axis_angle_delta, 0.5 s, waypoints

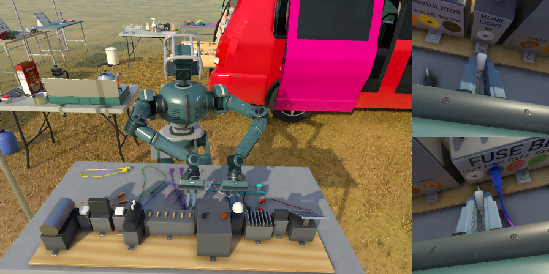R 618 -72 57, 64 -18 -75, -27 -96 0, 12. L 663 116 54, 64 -17 -75, -25 -97 0, 12. Base. Camera 1381 -211 894, -83 21 -52, 24 97 2

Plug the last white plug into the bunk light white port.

right position: 1.5 -0.3 -0.4; rotation: -0.01 -0.09 -1.00 0.5; gripper: 0.0
left position: 1.8 -0.7 -0.3; rotation: -0.72 -0.63 -0.29 0.1; gripper: 0.0
base: 0.0 0.0 0.0
